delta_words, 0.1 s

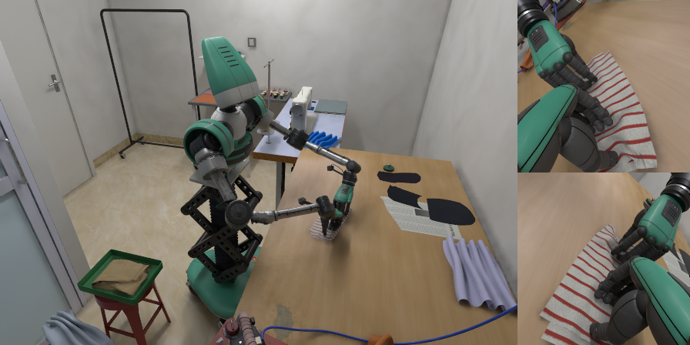R 288 915 1075, 2 100 2, 53 -3 85, 31, tips 9 10 124, 21 56 126, 4 57 125, -12 57 122, -28 59 109. L 356 915 1183, -2 100 -2, 52 3 86, 33, tips 9 -9 124, 21 -57 125, 4 -56 125, -13 -58 122, -28 -60 109. Base. Camera 1731, -1 51 86, 100 1 0

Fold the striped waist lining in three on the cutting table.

R up 11 tipaway 0 open 1t500499500i500500500m500500500r500500500l500499500 L up 11 close 1t500500500i500500500m500500500r500500500l500500500 B500500500
